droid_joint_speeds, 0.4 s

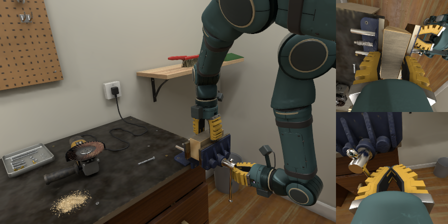R joints -26 89 -21 112 23 -88 8, 559 -61 802, 98 0 -21, 0 -100 0, 0. L joints -10 67 12 70 -38 56 -50, 645 -20 928, 0 0 -100, -100 1 0, 42. Torso joints 161. Camera 242 464 1225, 73 -60 -32, -65 -75 -9

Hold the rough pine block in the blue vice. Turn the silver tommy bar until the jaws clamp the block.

[-0.10, 0.11, 0.17, -0.22, 0.19, 0.09, -0.17, 1.00, 0.00, 0.00, 0.00, -0.01, 0.00, 0.01, 0.00, 0.62, 0.000]
